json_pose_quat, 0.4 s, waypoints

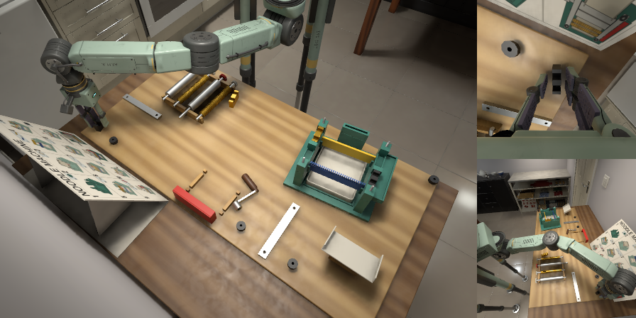R 600 -558 43, 0 0 -100, -15 -99 0, 32. Base. Camera 1196 -11 795, -54 -9 -83, -12 99 -3
{"arm": {"position": [0.600, -0.558, 0.043], "rotation": [0.001, -0.997, 0.074, -0.001], "gripper": 0.032}, "base": [0.000, 0.000, 0.000]}

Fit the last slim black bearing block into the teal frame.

{"arm": {"gripper": 0.000}}
